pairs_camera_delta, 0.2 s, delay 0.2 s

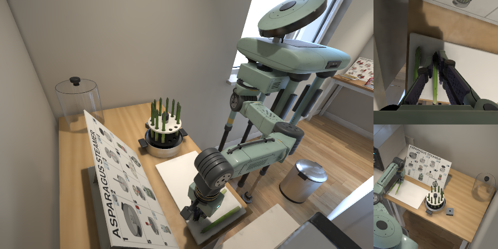R 40 288 536, -8 77 63, -70 -50 52, 10. Base. Camera 1423, 12 -80 -59

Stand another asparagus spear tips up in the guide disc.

position x=+2 y=-45 z=-14 rotation rx=+2.4 ry=-24.1 rz=-19.4 grip=-3 | base forward=+0 left=+0 turn_left=+0.0
